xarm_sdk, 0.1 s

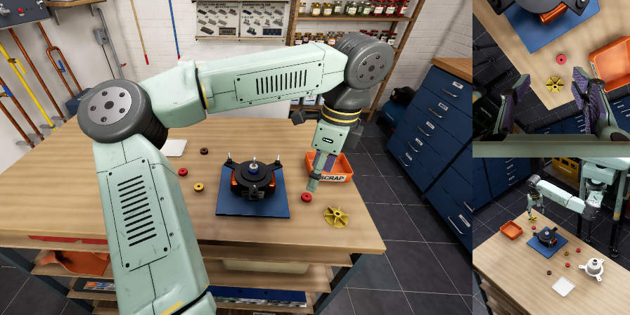R 540 -271 129, 0 0 -100, 71 -70 0, 70. Base. Camera 238 -17 475, 75 -16 -65, -21 -98 0
arm.set_servo_cartesian([540.4, -271.0, 129.5, 179.9, -0.3, 45.4])
arm.set_gripper_position(499)
base.move(0.0, 0.0, 0.0)

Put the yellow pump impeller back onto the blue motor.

arm.set_servo_cartesian([514.6, -306.6, 102.6, 179.8, -0.1, 45.4])
base.move(0.1, 0.0, 0.0)
